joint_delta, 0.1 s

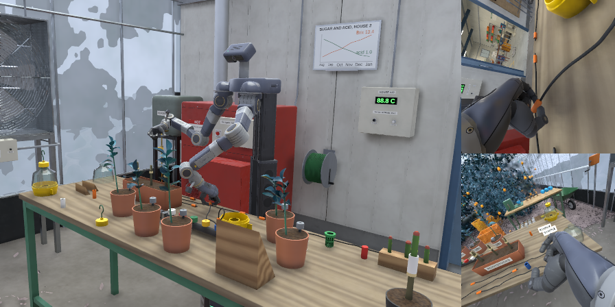R joints 42 35 14 73 60 -110 -11, 472 -363 283, 0 84 -54, 100 0 0, 22, tips 16 21 106, 16 73 108, 6 43 74, -10 40 66, -21 39 60. L joints 51 62 -120 60 93 -93 161, 322 314 25, -18 -38 -91, 90 -44 0, 0, tips 23 -35 105, 19 -56 106, 6 -45 62, -10 -43 56, -22 -42 51. Torso joints 762. Base. Camera 891 2060 624, -35 -92 -18, -94 35 3

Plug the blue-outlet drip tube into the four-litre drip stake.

R500500500499500500500500t500500501i500500500m500500500r500500500l500500499 L484475502459490516483499t501476485i505520487m500500500r500500500l500500500 B500500500
